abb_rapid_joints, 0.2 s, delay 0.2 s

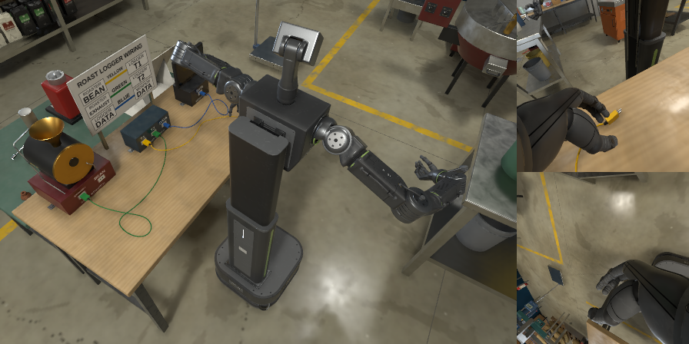R joints -38 72 28 82 136 -64 81, 424 -477 1059, 55 84 6, 16 -4 -99, 29, tips 12 18 105, 20 60 106, 5 60 105, -8 34 55, -18 33 50. L joints -14 94 -25 113 115 -63 -74, 235 373 947, -39 16 -90, -1 98 18, 29, tips 12 -18 105, 20 -60 106, 6 -60 105, -8 -34 55, -18 -33 50. Torso joints 839. Base. Camera -737 -413 2096, 52 33 -79, 59 -81 5
T_ROB_R: MoveAbsJ [-38.2,71.6,27.9,82.1,136.3,-63.7,80.5], vmax, fine, tool0;
T_ROB_R: g_MoveTo 29.0;
T_ROB_R: Set_thumb [12.5,18.1,104.8];
T_ROB_R: Set_index [19.7,59.6,105.6];
T_ROB_R: Set_middle [5.4,59.9,105.1];
T_ROB_R: Set_ring [-8.0,34.0,55.3];
T_ROB_R: Set_little [-17.5,33.2,50.1];
T_ROB_L: MoveAbsJ [-14.1,94.1,-25.1,112.7,114.9,-62.9,-73.7], vmax, fine, tool0;
T_ROB_L: g_MoveTo 29.3;
T_ROB_L: Set_thumb [12.4,-18.3,104.9];
T_ROB_L: Set_index [20.0,-60.4,105.6];
T_ROB_L: Set_middle [5.5,-59.9,104.8];
T_ROB_L: Set_ring [-8.4,-34.2,55.3];
T_ROB_L: Set_little [-18.3,-32.6,50.3];
Set_torso [839.5];
Set_base [0.0,0.0,0.0];

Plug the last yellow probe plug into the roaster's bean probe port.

T_ROB_R: MoveAbsJ [-38.1,71.7,27.6,82.0,136.4,-63.6,80.4], vmax, fine, tool0;
T_ROB_R: Set_thumb [12.6,18.2,104.8];
T_ROB_R: Set_middle [5.5,59.8,105.1];
T_ROB_R: Set_ring [-8.1,33.7,55.4];
T_ROB_R: Set_little [-17.8,33.2,49.9];
T_ROB_L: MoveAbsJ [-4.5,74.0,-25.8,96.4,115.7,-79.5,-66.5], vmax, fine, tool0;
T_ROB_L: g_MoveTo 29.4;
T_ROB_L: Set_thumb [12.5,-18.1,104.9];
T_ROB_L: Set_middle [5.5,-60.0,104.8];
T_ROB_L: Set_ring [-8.4,-34.3,54.7];
T_ROB_L: Set_little [-18.1,-32.6,50.3];
Set_base [0.1,-0.1,0.0];
